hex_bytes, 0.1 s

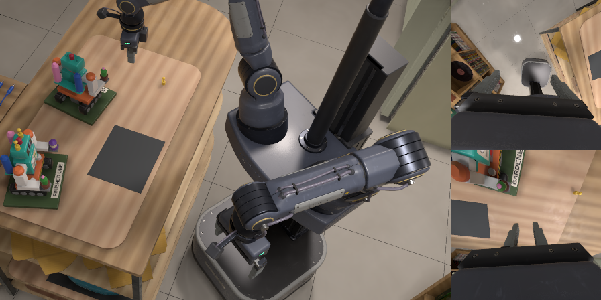R -130 1204 1113, 0 100 0, 9 0 100, 29. L 163 1047 420, 0 100 0, -61 0 79, 110. Base. Camera 2237, 11 83 54, 99 -13 0

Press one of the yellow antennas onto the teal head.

72E8608B68038007D7BD0800800800800800800000800800800
